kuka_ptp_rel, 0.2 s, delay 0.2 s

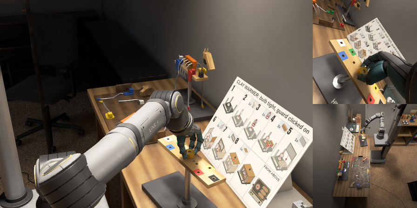R joints 95 62 118 133 -64 55 22, 398 34 204, 0 0 -100, 89 45 0, 19, tips 11 25 104, 19 56 105, 4 56 104. Torso joints 575. Base. Camera 39 -729 761, 30 85 -44, 94 -33 0

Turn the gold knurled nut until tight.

PTP_REL {A1 1.38, A2 -3.33, A3 1.02, A4 0.92, A5 -1.15, A6 -1.06, A7 7.13}
GRIP(2.6)
SET_thumb({thumb_x -1.1, thumb_y -3.1, thumb_z 6.3})
SET_index({index_x 1.2, index_y 3.2, index_z 3.6})
SET_middle({middle_x 0.4, middle_y 2.6, middle_z 3.1})
